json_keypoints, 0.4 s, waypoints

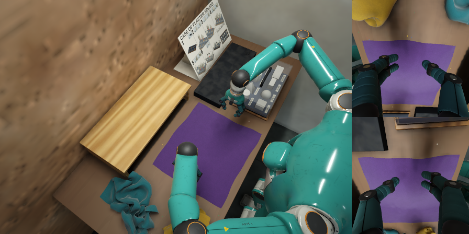R 409 -185 126, 0 2 -100, -100 -2 0, 46, tips 0 -32 146, 12 31 147, -12 31 147. L 423 203 140, 1 -1 -100, 100 0 1, 50, tips 0 34 146, 12 -33 147, -12 -33 147. Base. Camera 264 468 1121, 30 -41 -86, -84 -55 -4
{"right": {"points": [409.7, -186.9, 246.4, 442.5, -184.5, 126.4, 376.1, -185.5, 126.6], "thumb": [0.0, -32.3, 145.6], "index": [11.5, 31.3, 146.9], "middle": [-11.5, 31.2, 146.9]}, "left": {"points": [422.0, 204.3, 259.7, 457.5, 203.2, 139.9, 388.0, 203.3, 139.5], "thumb": [0.0, 33.6, 145.7], "index": [11.5, -33.0, 146.8], "middle": [-11.5, -33.0, 146.8]}, "base": [0.0, 0.0, 0.000]}

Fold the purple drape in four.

{"right": {"points": [414.7, -186.6, 144.3, 449.7, -184.2, 24.4, 380.2, -185.3, 24.2], "thumb": [0.0, -34.0, 145.6], "index": [11.5, 33.1, 146.9], "middle": [-11.5, 33.1, 146.9]}, "left": {"points": [422.7, 208.5, 139.8, 458.2, 208.9, 20.0, 388.3, 208.4, 19.7], "thumb": [0.0, 33.9, 145.7], "index": [11.5, -33.3, 146.9], "middle": [-11.5, -33.3, 146.9]}, "base": [0.0, 0.1, 0.000]}
